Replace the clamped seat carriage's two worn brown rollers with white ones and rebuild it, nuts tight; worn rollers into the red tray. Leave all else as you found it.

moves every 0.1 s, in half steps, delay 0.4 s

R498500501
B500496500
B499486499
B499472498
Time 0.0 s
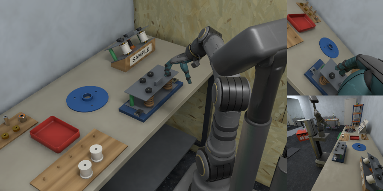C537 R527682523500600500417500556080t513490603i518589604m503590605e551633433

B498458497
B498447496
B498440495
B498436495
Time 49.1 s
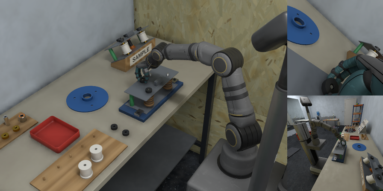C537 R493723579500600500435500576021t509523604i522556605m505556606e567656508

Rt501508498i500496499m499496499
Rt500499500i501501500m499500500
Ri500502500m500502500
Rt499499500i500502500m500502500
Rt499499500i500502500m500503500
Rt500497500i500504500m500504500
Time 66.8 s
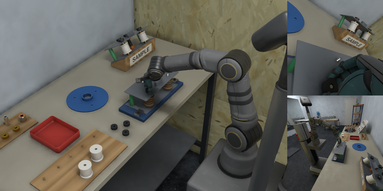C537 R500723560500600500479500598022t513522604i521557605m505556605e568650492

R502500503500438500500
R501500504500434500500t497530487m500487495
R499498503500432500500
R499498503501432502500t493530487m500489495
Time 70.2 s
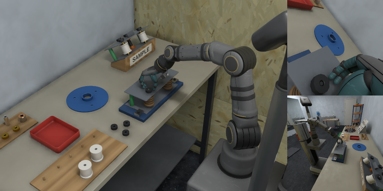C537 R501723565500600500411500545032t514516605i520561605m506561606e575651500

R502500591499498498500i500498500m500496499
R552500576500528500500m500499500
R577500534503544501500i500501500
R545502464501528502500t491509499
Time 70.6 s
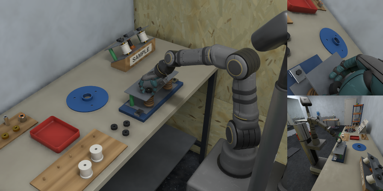C537 R500723556499600500410499544033t513519604i520564606m505566606e575650495

R497500412500500500500
R449500426500472500500t499501500
R427500468499456498500i501491499
R456500535499470498500t501500500i500493499m501492498
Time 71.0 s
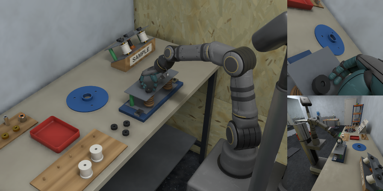C537 R501723565500600500411500546033t515515605i520560605m506561605e575651500

R502500591500496500500i500498500
R552500576500526500500
R576500532500544500500t493505499
R544502462500528500500t491510499
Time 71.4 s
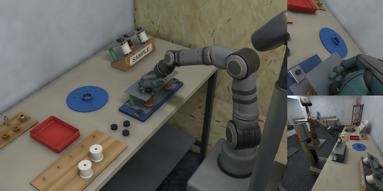C537 R500723556500600500411500545034t512518604i520564606m505566606e575649494

R497500412500502500500t497503500m500501501
R449500426500472500500t500500501
R427502468499456498500i501491499
R456502535499470498500i500493499m501492498
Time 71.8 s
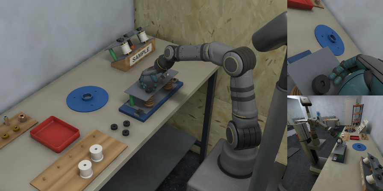C537 R500723564500600500410500543034t517513605i520560605m506560605e575651499

R502500591500496500500i500498500m500496499
R552500576500528500500i500500501m500499499
R576500532501544502500t493505499i500501500
R544500462501528502500t491510498
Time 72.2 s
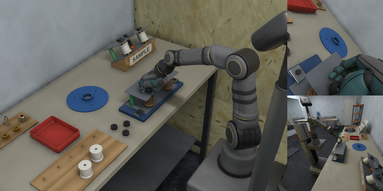C537 R498723555500600500409500542032t512518605i520562605m505564606e575649494

R496498410501502502500t498504499
R449498426500472500500t500501500m500500501
R426500466499454498500i501491499
R456500535499470498500t501499500i500493499m501492499
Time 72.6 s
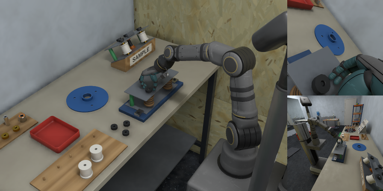C537 R501723565500600500411500546032t514515605i520560606m506560605e574651499

R501500589500496500500i500498500
R552502576500528500500
R577500534500544500500t492504500m499500500
R545500464500528500500t491509499i500501500m500501500
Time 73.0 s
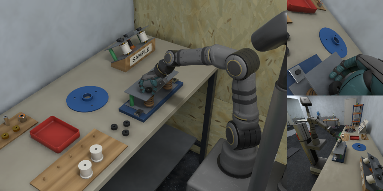C537 R498722555500600500409500542031t512519604i520562605m505563606e574649494

R497498412500502500500t497504500
R449500426500472500500t500501500
R427502461499456498500i501491499
R462502505499474498500i500493500m501492499
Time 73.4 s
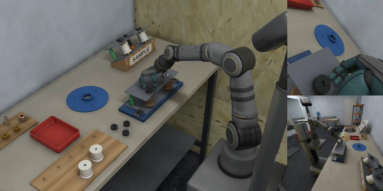C537 R501723565500600500411500546032t515515605i520560605m506560605e574651499

R506500537500500500500i500498500
R530500536498514501500m500499500
R528498522499514503500
hold
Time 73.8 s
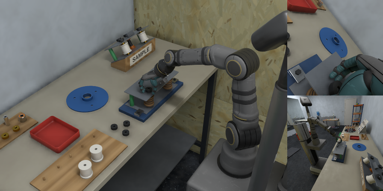C537 R498722555500600500409500542032t512518604i520562605m506564606e574649494

hold
hold
hold
R473500485500486500500
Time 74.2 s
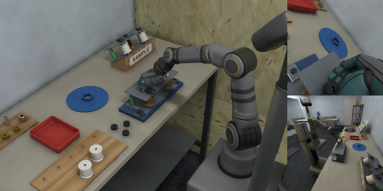C537 R499722559500600500409500542030t513518605i520560605m506560605e574650497

R454500479500476500500
R468500517500484500500
R507500563500506500500
R553500563500530500500t500506499
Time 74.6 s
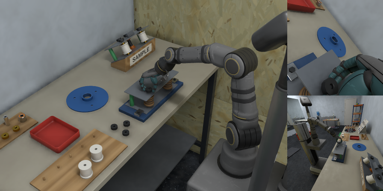C537 R500722560499600500410500543030t513518605i520560605m506561605e574650496

R575500528502540499500t494510499
R545500459500524500500t494512499
R498498409500500500500t498503500
R449498426500472500500
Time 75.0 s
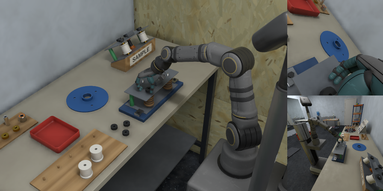C537 R497722562500600499408500538039t519508605i520560605m506561605e573651500

R427500468499458498500t501498500i501491499
R457502537499474498500i500493499m501492498e484524575
R502500591500500500500i500499500m500497499
R551502577500528500500
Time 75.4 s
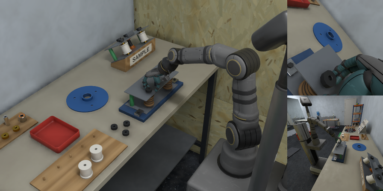C537 R502722559499600501413499549035t512520604i519569606m505565606e575649493

R575500538501540502500t492504500
R540500494501522502500t491509499
R495498465500496500500
R472498466500484500500t500501500
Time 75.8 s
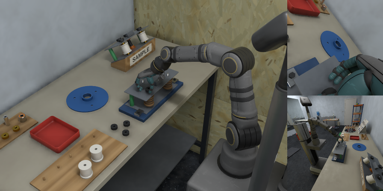C537 R496722561500600499408501538036t522511605i520560605m506561605e573651500

hold
hold
R495500496
hold
